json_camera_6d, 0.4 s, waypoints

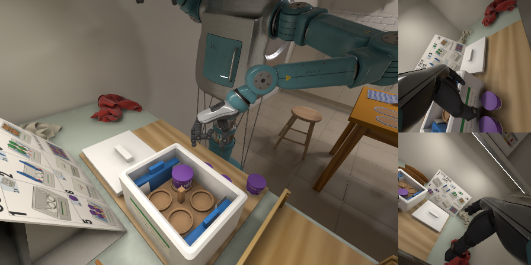R -124 -405 550, -8 81 59, -75 34 -57, 96, tips 15 -12 123, 21 106 124, 4 106 125. L 26 31 530, -7 88 48, 100 5 6, 45, tips 15 -5 124, 15 -87 125, 7 -44 74. Camera 501, 8 -81 -59
{"right": {"position": [-0.124, -0.405, 0.550], "rotation": [0.661, 0.480, -0.576, -0.746, 0.344, -0.570], "gripper": 0.096, "thumb": [0.015, -0.012, 0.123], "index": [0.021, 0.106, 0.124], "middle": [0.004, 0.106, 0.125]}, "left": {"position": [0.026, 0.031, 0.530], "rotation": [-0.027, -0.481, 0.876, 0.997, 0.050, 0.058], "gripper": 0.045, "thumb": [0.015, -0.005, 0.124], "index": [0.015, -0.087, 0.125], "middle": [0.007, -0.044, 0.074]}}

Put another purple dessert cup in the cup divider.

{"right": {"position": [-0.125, -0.404, 0.549], "rotation": [0.662, 0.481, -0.575, -0.746, 0.344, -0.571], "gripper": 0.096, "thumb": [0.015, -0.012, 0.123], "index": [0.021, 0.106, 0.124], "middle": [0.004, 0.106, 0.125]}, "left": {"position": [0.020, 0.103, 0.585], "rotation": [-0.040, -0.474, 0.880, 0.997, 0.045, 0.069], "gripper": 0.045, "thumb": [0.015, -0.006, 0.124], "index": [0.015, -0.087, 0.125], "middle": [0.007, -0.044, 0.074]}}
